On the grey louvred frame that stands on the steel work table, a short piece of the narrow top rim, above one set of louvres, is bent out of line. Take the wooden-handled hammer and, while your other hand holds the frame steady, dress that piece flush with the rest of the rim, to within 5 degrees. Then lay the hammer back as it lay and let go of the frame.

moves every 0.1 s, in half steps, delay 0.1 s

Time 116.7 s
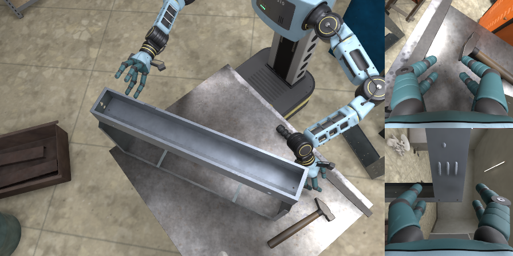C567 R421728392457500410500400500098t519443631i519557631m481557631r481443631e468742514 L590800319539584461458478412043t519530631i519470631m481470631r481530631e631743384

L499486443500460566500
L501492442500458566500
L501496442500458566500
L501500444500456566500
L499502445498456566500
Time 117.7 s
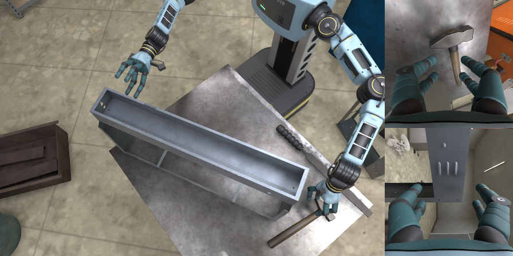C567 R421728392457500410500400500098t519443631i519557631m481557631r481443631e468742514 L588799297479592468535476409042t519529631i519471631m481471631r481529631e632742385

L498508460499462549500
L499508468498470541500
L500506481499480526500
L501502491
hold
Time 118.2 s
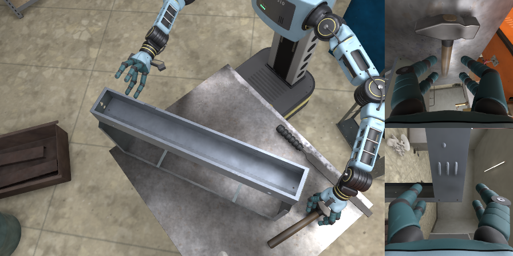C567 R421728392457500410500400500098t519443631i519557631m481557631r481443631e468742514 L587801290461583461558489419042t519529631i519471631m481471631r481529631e631744384

L501498502499498503500
L501498502
hold
L501500502
L499514503
L499530503
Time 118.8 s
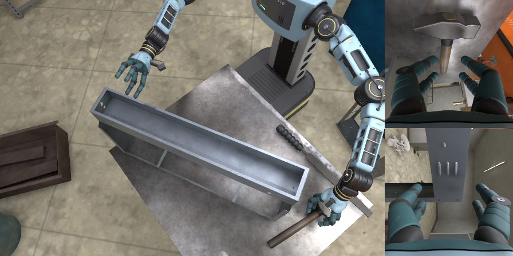C567 R421728392457500410500400500098t519443631i519557631m481557631r481443631e468742514 L587801289461583460560490420042t519529631i519471631m481471631r481529631e631744384

L499544503
L496548501
L496540501
L499530503
hold
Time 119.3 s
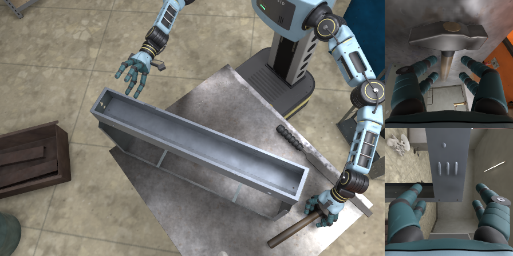C567 R421728392457500410500400500098t519443631i519557631m481557631r481443631e468742514 L586809289460583460559490420042t519529631i519471631m481471631r481529631e628748384

hold
hold
Lt500494500i500506500m500506500r500493500
Lt500487500i500512500m500512500r500487500
Lt500487500i500512500m500512500r500487500
